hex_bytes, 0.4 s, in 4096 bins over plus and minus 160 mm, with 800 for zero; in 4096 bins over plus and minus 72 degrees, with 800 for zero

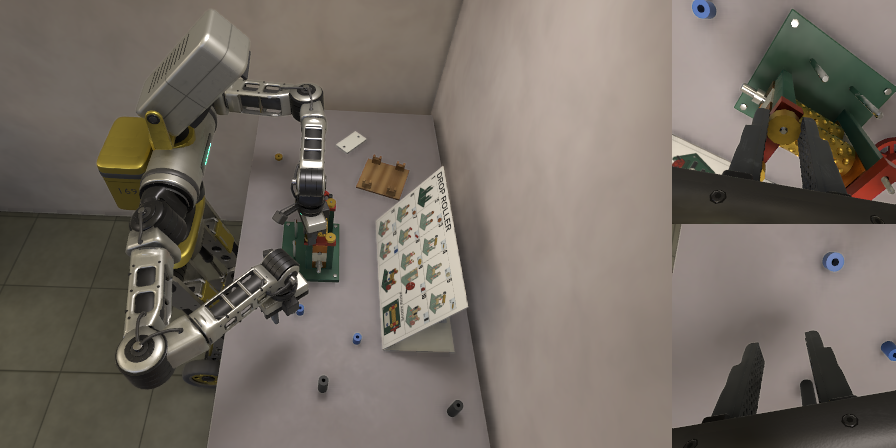R -64 1013 481, 0 100 0, 80 0 60, 36. L -9 994 693, 0 100 0, -34 0 94, 25. Base. Camera 1166, 5 80 59, 100 -6 0

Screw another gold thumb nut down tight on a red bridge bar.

800800800800800800AC67FA7FB8018018009F8FFF800800800
